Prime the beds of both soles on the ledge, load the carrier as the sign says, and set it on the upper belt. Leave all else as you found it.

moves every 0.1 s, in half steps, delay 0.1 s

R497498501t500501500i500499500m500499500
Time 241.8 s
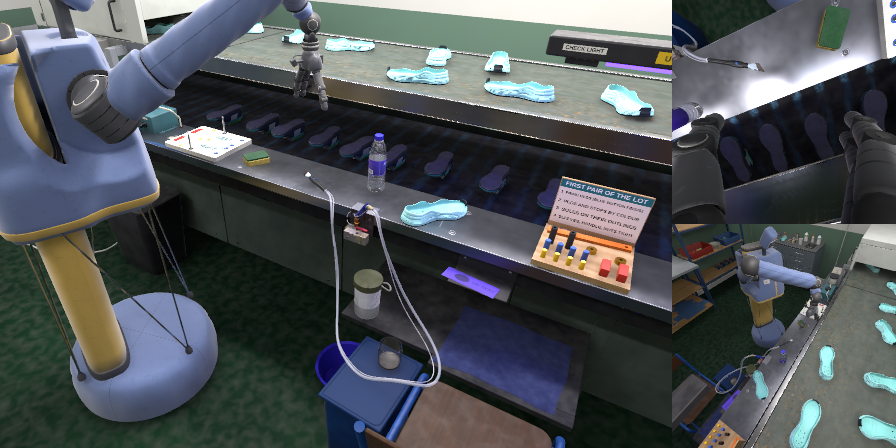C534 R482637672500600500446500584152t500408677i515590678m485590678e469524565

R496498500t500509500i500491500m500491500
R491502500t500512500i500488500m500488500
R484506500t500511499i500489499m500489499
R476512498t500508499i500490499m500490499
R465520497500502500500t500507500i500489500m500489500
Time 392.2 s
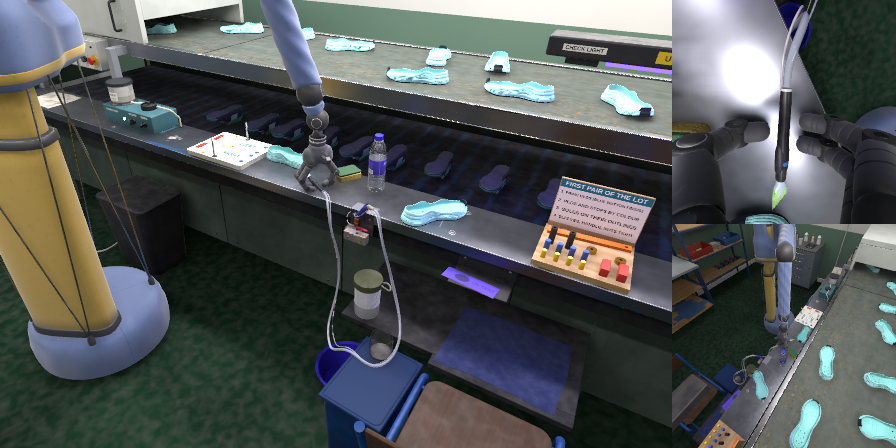C534 R489703617500600500410500457032t500472658i515526660m485526660e443514617

Ri500500501
hold
Rt500504501i500497501m500496501
R496500498i500496500
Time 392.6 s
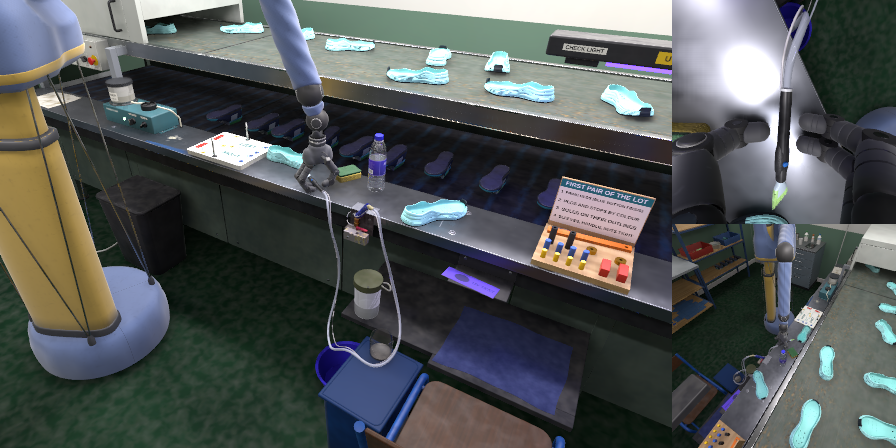C534 R489703617500600500410500457032t500472658i515526660m485526660e443514617

Rt500504500i500495500m500495500
R497498501t500503500i500495500m500495500
R497498501t500503500i500495500m500495500
Ri500495500m500495500
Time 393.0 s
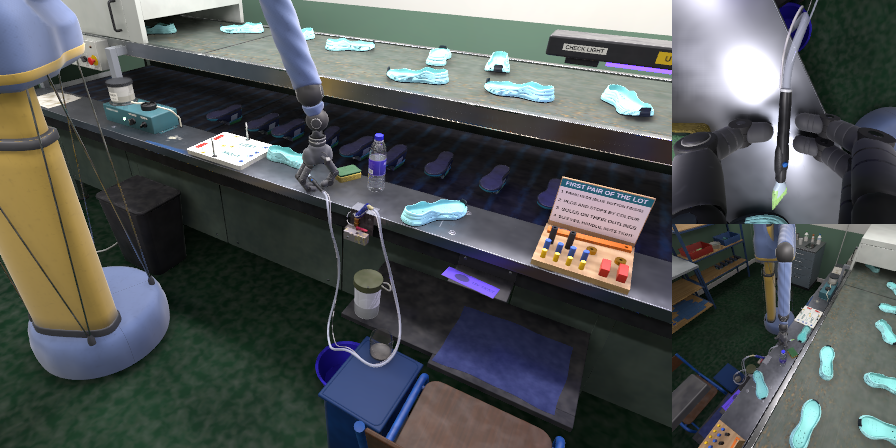C534 R489703617500600500410500457022t500476658i515521660m485521660e443514617

Rt500503500i500495500m500495500
Rt500503500i500496500m500495500
Rt500504500i500496500m500495500
Rt500504500i500496500m500495500
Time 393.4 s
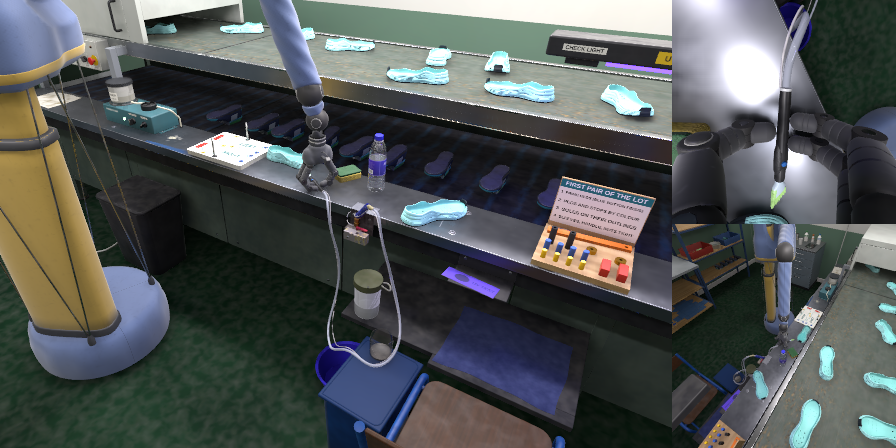C534 R489703617500600500410500457013t500480658i515516660m485515660e443514617

R498500499t500499500i500495500m500501500
Rt500506497i500496498m500495497
R498498499t500513492i500491494m500489493
R498498499t500519488i500487491m500485491
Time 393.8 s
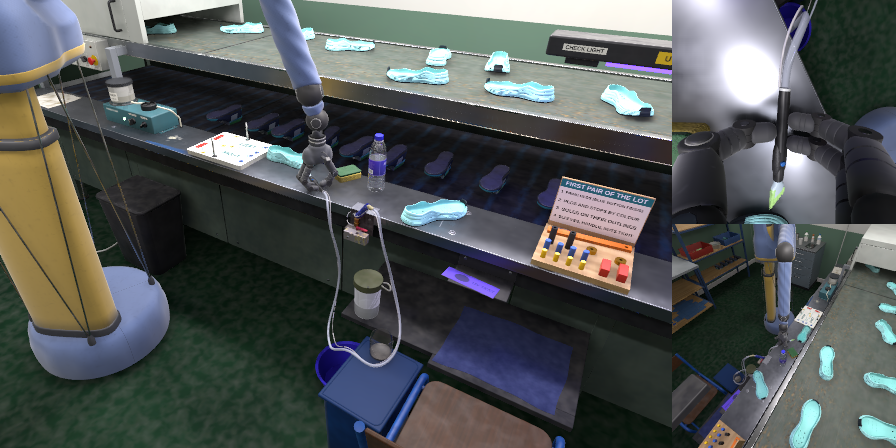C534 R489703617500600500410500457010t500481658i515513660m485514660e443514617

Rt500517490
Rt500517490i500485492m500484492
Rt500517491
hold
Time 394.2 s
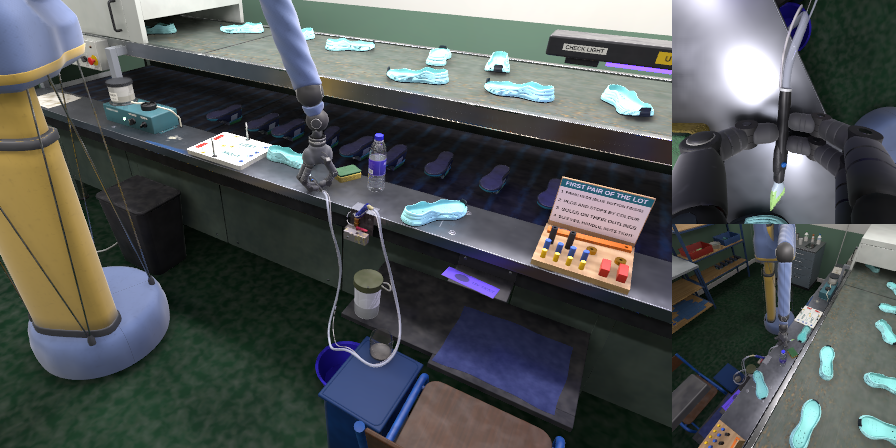C534 R489703617500600500410500457007t500483657i515513659m485513659e443514617

hold
R498486499
R497472501498500499500
R496448512496496495500
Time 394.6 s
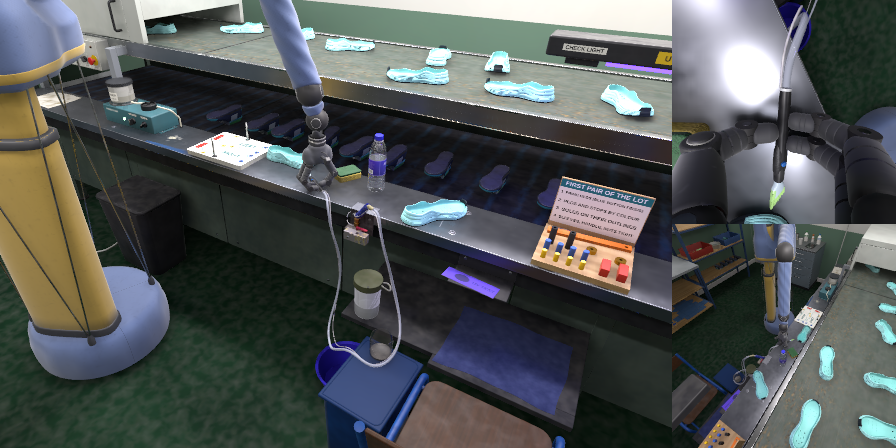C534 R488703617500600500410500457007t500483657i515513659m485512660e443513617

R493432526490492493500
R490428544483486486500
R484436564475478479500
R482444579470472475500
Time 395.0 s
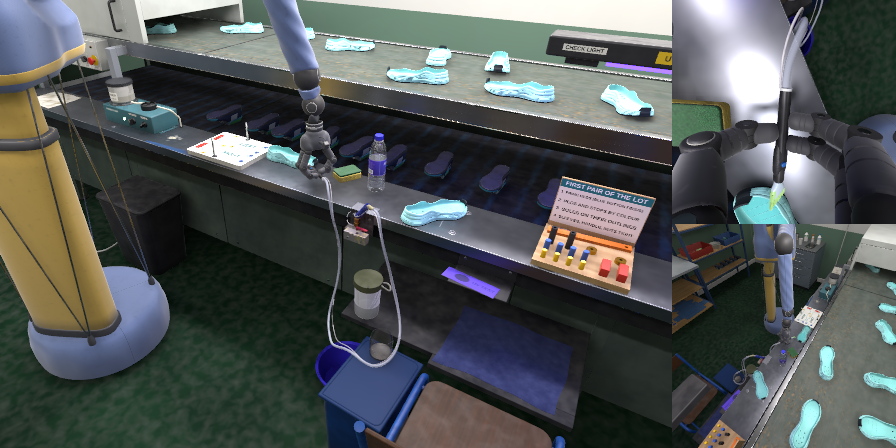C534 R488691622506600494412502452007t500483657i515513660m485512660e443501616

R482450584467470473500
R481452585466470470500
R482454584466472470500
R482456579468472471500
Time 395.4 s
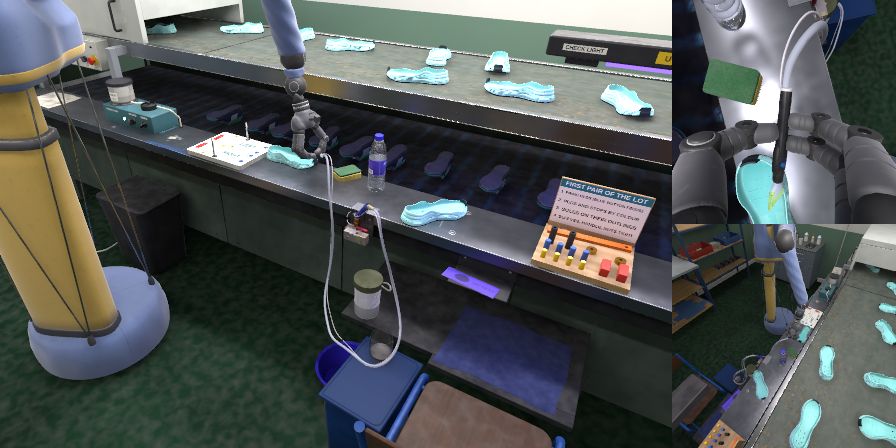C534 R485680638528593476425506434007t500483657i515513660m485512660e443499617

R482462570470474475500
R485478558476480480500
R489498542482486483500
R493510521488492489500
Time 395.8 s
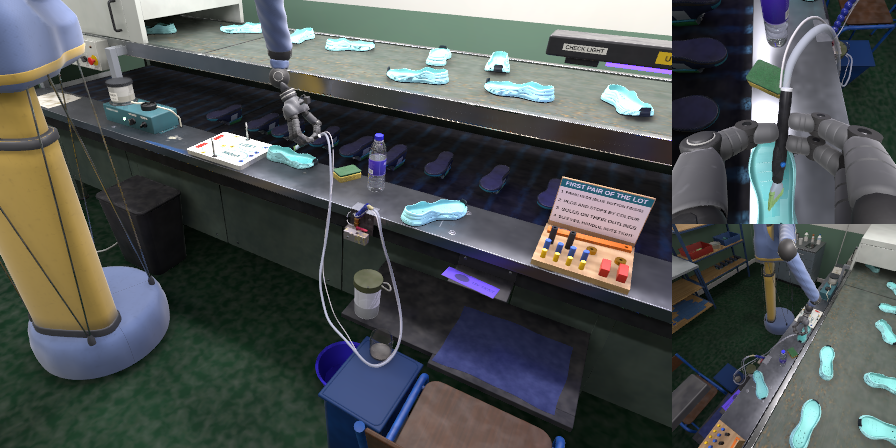C534 R482672653548581466439503421007t500483657i515513660m485512660e444511621

R495512509
R497508501
hold
hold
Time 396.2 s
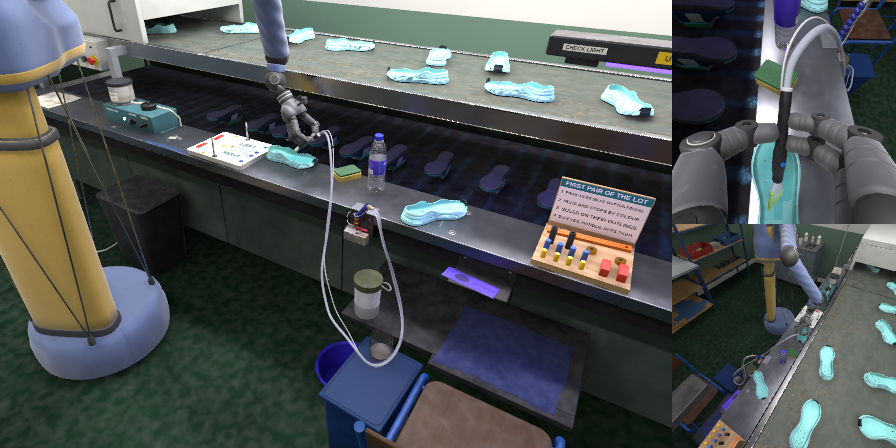C534 R482674656552577463441501419007t500483657i515513660m485512660e444519624

hold
hold
hold
hold
